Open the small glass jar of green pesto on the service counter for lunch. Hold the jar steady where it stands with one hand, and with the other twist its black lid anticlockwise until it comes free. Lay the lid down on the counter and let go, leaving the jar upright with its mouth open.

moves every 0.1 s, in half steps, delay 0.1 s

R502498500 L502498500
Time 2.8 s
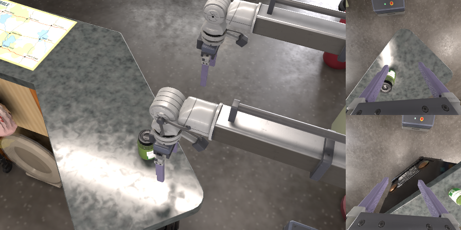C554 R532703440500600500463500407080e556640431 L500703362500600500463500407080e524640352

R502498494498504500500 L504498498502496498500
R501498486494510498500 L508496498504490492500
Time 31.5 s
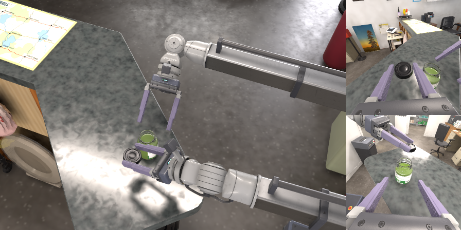C554 R491711404472546416405500531080e532682446 L474707369421539546550500586049e548682332

R516418539463500512500 L486510473496500494500
R512422525465500512500 L493504480
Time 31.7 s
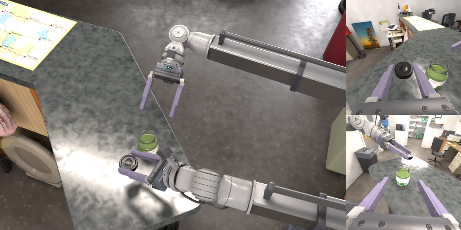C554 R493703408470533410405500531080e534682453 L472708366422542546551500586049e545682330

R507450512478500507500 L497500490
hold
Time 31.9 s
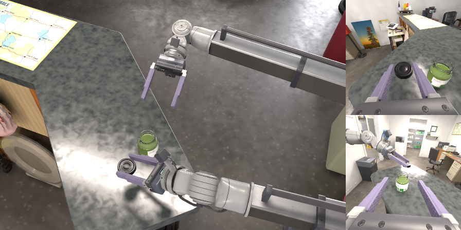C554 R494698410470525408405500531080e535682455 L472709365422542546551500586049e545682329

R502492498
hold
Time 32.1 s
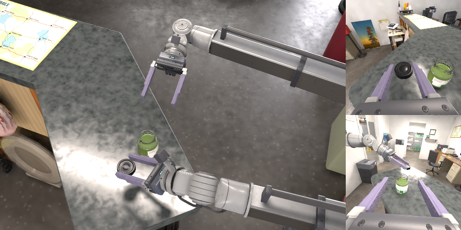C554 R494697410469523408405500531080e535682456 L471709365422543546551500586049e545682329

hold
R502498500
R502498498500500500500
R504496498
hold
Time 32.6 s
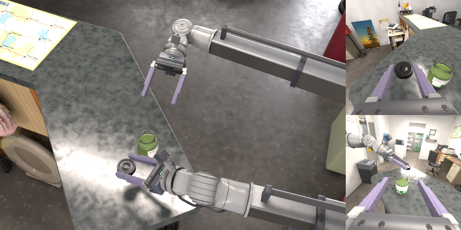C554 R494697410469523408405500531080e535682456 L472709365422543546551500586049e545682329

hold
hold
R502502500 L502500500
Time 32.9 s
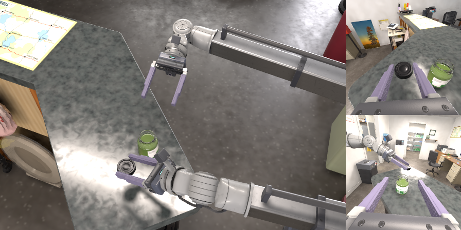C554 R494697410469523408405500531080e536682456 L472709365422543546550500586049e545682329

R502514500e498518500 L502514500e502518500
R502530500e498534500 L502530500e502534500
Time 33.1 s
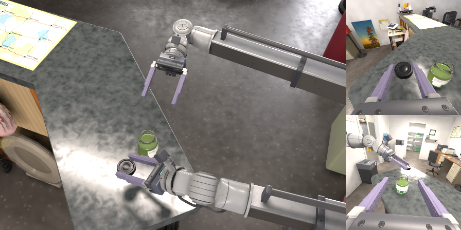C554 R494698410469523408405500531080e536682456 L472709365422542546550500586049e545682329

R502546500e498542500 L502546500e500542502
R502554500e498544498 L502554500e498544502
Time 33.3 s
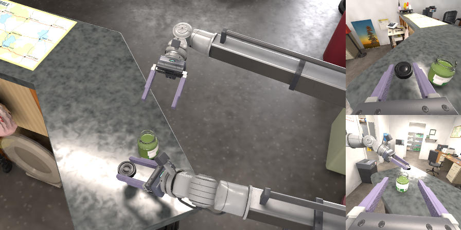C554 R494702410469523408405500531080e536686456 L472714365422543546550500586049e545686329

R502552498e498544498 L502552500e498544502
R502546498e498544498 L502548498e500544500
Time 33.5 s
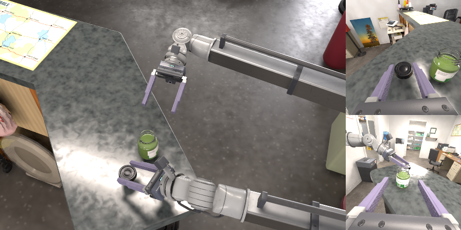C554 R494708410470525408405500531080e536691456 L472720365422544545550500586049e545691329

R502544500e500544500 L504544498e502544500
R502534500e500544502 L502534498e504544498
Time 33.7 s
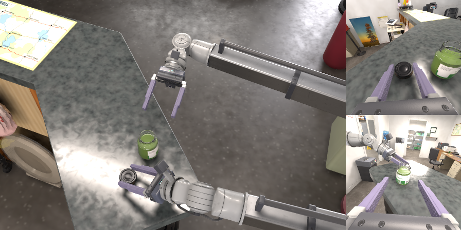C554 R494713410470525408405500531080e536696456 L472725365422544545550500586049e545696329

R502518500e500528502 L502518500e504528500
hold
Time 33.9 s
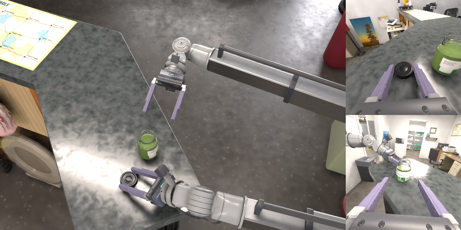C554 R494716410469523408405500531080e536702456 L472728365421542546550500586049e545702329

hold
hold
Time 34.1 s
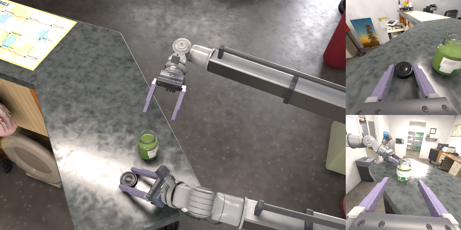C554 R494716410469523408405500531080e536702456 L472728365421542546550500586049e545702329

hold
L502500500500500498515
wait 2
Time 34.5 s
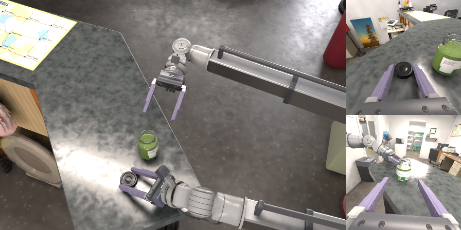C554 R494716410469523408405500531080e536702456 L472728365421542546550500587049e545702329

hold
L502498500498500500500
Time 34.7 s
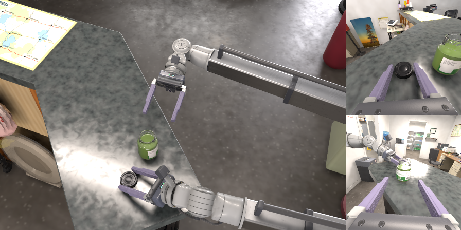C554 R494717410469523408405500531080e536702456 L472728365422542546550500587058e545702329

hold
L504494498500500502516
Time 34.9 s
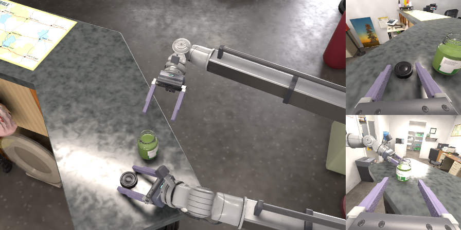C554 R494717410469523408405500531080e536702456 L472728365421542545550500586064e545702329

L510480495504500508500
L519466489509500513500
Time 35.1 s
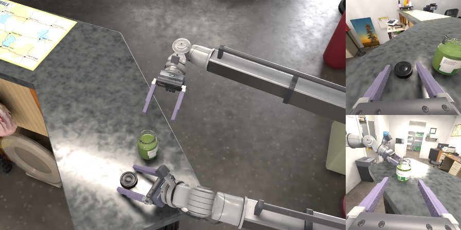C554 R494717410469523408405500531080e536702456 L472728365421542545550500586073e545702329

L539458478511500517500
L558456466511500517500
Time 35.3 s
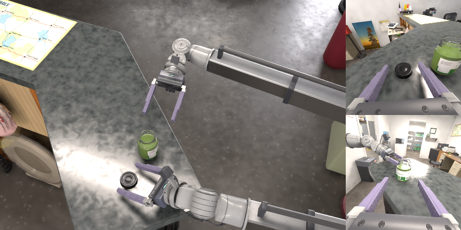C554 R494717410469523408405500531080e536702456 L473725364420537547550500587080e548702328

L570458460509500515500
L570462460507500516500
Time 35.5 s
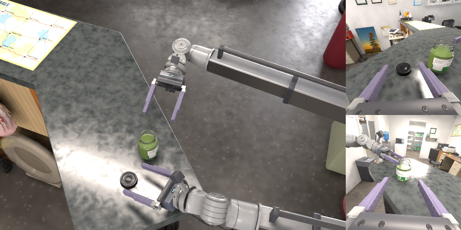C554 R494716410469523408405500531080e536702456 L481720359417528548550500587080e560702322

L556470469507500512500
L539480478504500508500
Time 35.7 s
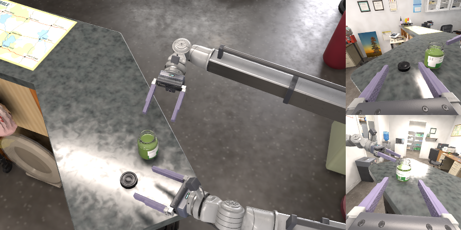C554 R494716410469523408405500531080e536702456 L487717356416524549550500586080e564702320

L519490489
hold
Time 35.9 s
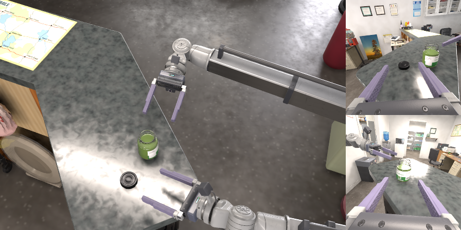C554 R494716410469523408405500531080e536702456 L491715353415521549550500587080e569702317

hold
hold
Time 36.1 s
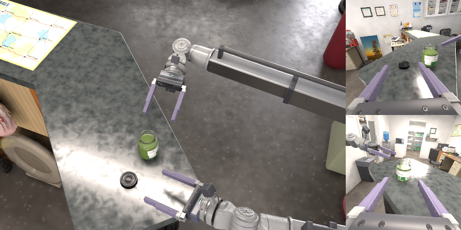C554 R494716410469523408405500531080e536702456 L492715353415521549550500587080e569702317

hold
hold
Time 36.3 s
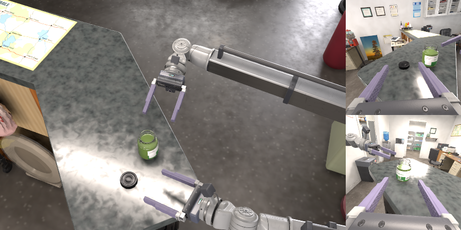C554 R494716410469523408405500531080e536702456 L492715353415521549550500587080e569702317

hold
hold
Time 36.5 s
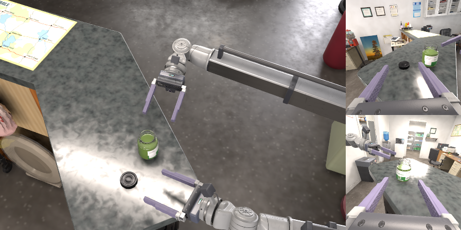C554 R494716410469523408405500531080e536702456 L492715353415521549550500587080e569702317

hold
hold
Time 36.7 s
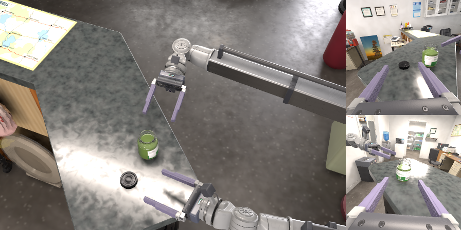C554 R494716410469523408405500531080e536702456 L492715353415521549550500587080e569702317

hold
hold
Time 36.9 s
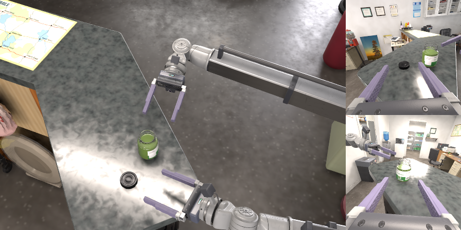C554 R494716410469523408405500531080e536702456 L492715353415521549550500587080e569702317

done
